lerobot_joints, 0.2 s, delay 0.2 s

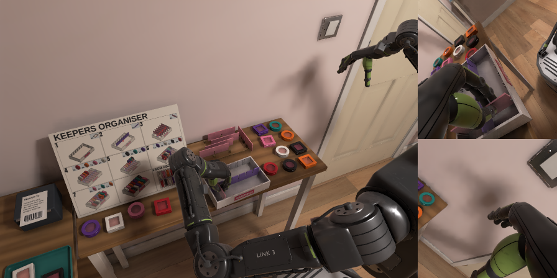R joints 72 64 -33 114 -107 102 -144, 450 -332 1078, 0 0 -100, 100 0 0, 96, tips 15 -12 123, 21 106 124, 4 106 125, -13 107 122, -28 104 102. L joints 41 50 -30 87 101 -95 -76, 441 272 839, 0 -10 -100, 16 98 -9, 0, tips 16 -40 124, 23 -54 125, 6 -54 125, -11 -42 56, -22 -42 51. Torso joints 353. Base. Camera -24 613 1621, 61 -39 -69, -54 -84 -1
{"right_j1.pos": 72.0, "right_j2.pos": 64.5, "right_j3.pos": -32.8, "right_j4.pos": 113.6, "right_j5.pos": -107.3, "right_j6.pos": 102.5, "right_j7.pos": -143.9, "right_grip.pos": 100, "right_thumb_x.pos": 14.9, "right_thumb_y.pos": -11.9, "right_thumb_z.pos": 123.1, "right_index_x.pos": 21.1, "right_index_y.pos": 105.6, "right_index_z.pos": 124.2, "right_middle_x.pos": 3.9, "right_middle_y.pos": 106.2, "right_middle_z.pos": 125.3, "right_ring_x.pos": -12.6, "right_ring_y.pos": 106.7, "right_ring_z.pos": 121.6, "right_little_x.pos": -28.2, "right_little_y.pos": 104.3, "right_little_z.pos": 102.2, "left_j1.pos": 40.9, "left_j2.pos": 50.2, "left_j3.pos": -30.2, "left_j4.pos": 86.7, "left_j5.pos": 100.9, "left_j6.pos": -94.7, "left_j7.pos": -75.7, "left_grip.pos": 0, "left_thumb_x.pos": 15.5, "left_thumb_y.pos": -39.9, "left_thumb_z.pos": 123.5, "left_index_x.pos": 23.5, "left_index_y.pos": -53.8, "left_index_z.pos": 124.8, "left_middle_x.pos": 6.2, "left_middle_y.pos": -53.5, "left_middle_z.pos": 124.9, "left_ring_x.pos": -10.5, "left_ring_y.pos": -42.4, "left_ring_z.pos": 55.8, "left_little_x.pos": -22.0, "left_little_y.pos": -41.8, "left_little_z.pos": 51.1, "t1.pos": 352.8, "forward.pos": 0.0, "left.pos": 0.0, "turn_left.pos": 0.0}

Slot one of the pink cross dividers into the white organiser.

{"right_j1.pos": 72.0, "right_j2.pos": 64.5, "right_j3.pos": -32.8, "right_j4.pos": 113.6, "right_j5.pos": -107.3, "right_j6.pos": 102.5, "right_j7.pos": -143.9, "right_grip.pos": 100, "right_thumb_x.pos": 14.9, "right_thumb_y.pos": -11.9, "right_thumb_z.pos": 123.1, "right_index_x.pos": 21.1, "right_index_y.pos": 105.6, "right_index_z.pos": 124.2, "right_middle_x.pos": 3.9, "right_middle_y.pos": 106.2, "right_middle_z.pos": 125.3, "right_ring_x.pos": -12.6, "right_ring_y.pos": 106.7, "right_ring_z.pos": 121.6, "right_little_x.pos": -28.2, "right_little_y.pos": 104.3, "right_little_z.pos": 102.2, "left_j1.pos": 40.2, "left_j2.pos": 49.9, "left_j3.pos": -30.3, "left_j4.pos": 86.1, "left_j5.pos": 100.5, "left_j6.pos": -94.1, "left_j7.pos": -76.7, "left_grip.pos": 0, "left_thumb_x.pos": 16.4, "left_thumb_y.pos": -48.8, "left_thumb_z.pos": 120.0, "left_index_x.pos": 22.5, "left_index_y.pos": -49.1, "left_index_z.pos": 122.9, "left_middle_x.pos": 6.3, "left_middle_y.pos": -48.8, "left_middle_z.pos": 122.9, "left_ring_x.pos": -10.7, "left_ring_y.pos": -42.6, "left_ring_z.pos": 55.5, "left_little_x.pos": -21.6, "left_little_y.pos": -41.8, "left_little_z.pos": 51.0, "t1.pos": 352.8, "forward.pos": 0.0, "left.pos": -0.1, "turn_left.pos": 0.0}
